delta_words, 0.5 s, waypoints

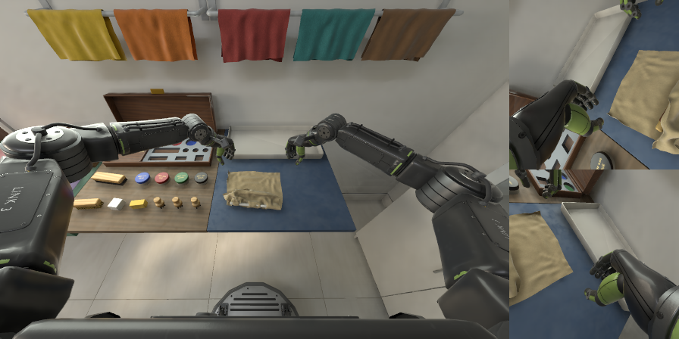R 160 498 491, -1 100 -8, -50 7 86, 29, tips 15 25 124, 21 69 125, 4 69 125, -13 70 121, -27 72 109. L -120 507 496, -4 100 -7, -56 -8 -83, 27, tips 15 -26 124, 21 -69 125, 4 -68 125, -13 -69 122, -28 -71 109. Base. Head 0 49. Camera 1403, 0 75 66, 100 0 0

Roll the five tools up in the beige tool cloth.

R left 28 down 13 near 46 tipaway 3 cw 10 tipleft 2 close 1t500500500i500500500m500500500r500500500l500500500 L left 1 down 8 near 47 tipaway 1 ccw 14 tipright 8 close 10t500499500i500502500m501502500r500501500l500501500
